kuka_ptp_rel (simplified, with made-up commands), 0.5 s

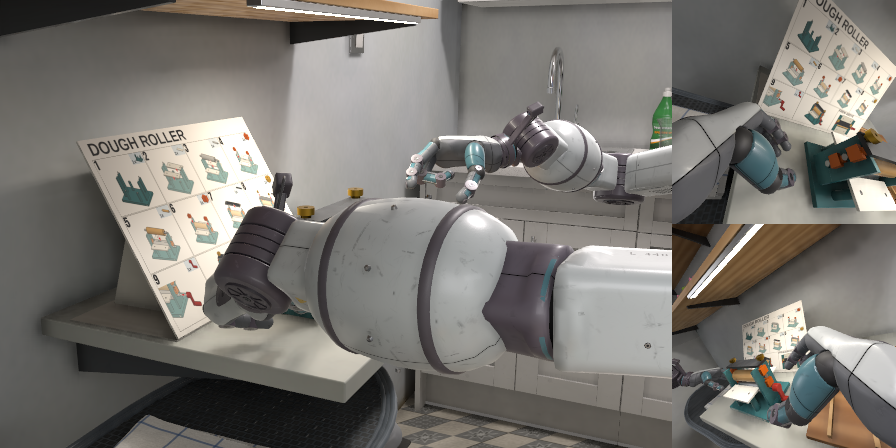R joints 97 54 -57 136 46 -41 97, 622 34 1021, 2 87 -50, 97 11 23, 47, tips 22 12 154, 21 104 155, 9 55 93. L joints 95 87 -62 97 132 -49 26, 696 457 923, -7 -86 -50, -95 -10 29, 32, tips 22 -31 154, 33 -83 154, 9 -84 155. Torso joints 284. Base. Camera 231 1228 1249, 43 -87 -23, -90 -44 0

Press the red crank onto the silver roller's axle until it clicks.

END
